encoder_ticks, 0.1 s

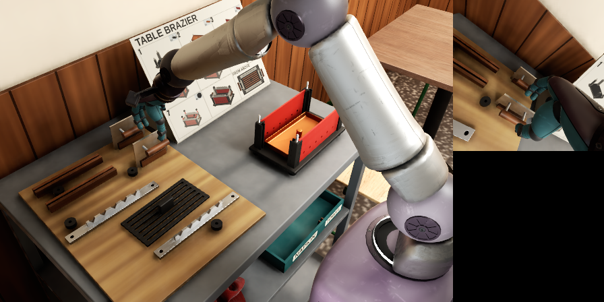R joints -18 40 -15 87 11 18 0, 674 86 114, 0 -1 -100, 100 1 0, 57, tips 15 11 124, 24 83 125, 6 83 125, -10 40 66, -22 39 60. Torso joints 681. Base. Camera -28 526 738, 54 -53 -65, -71 -71 0
1841,2502,1881,3035,2175,2253,2045,57,15,11,124,24,83,125,6,83,125,-10,40,66,-22,39,60,681,0,0,2048

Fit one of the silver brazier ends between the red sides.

1843,2503,1885,3040,2176,2244,2044,56,15,13,124,24,81,125,6,80,125,-10,40,67,-21,39,60,681,0,0,2048
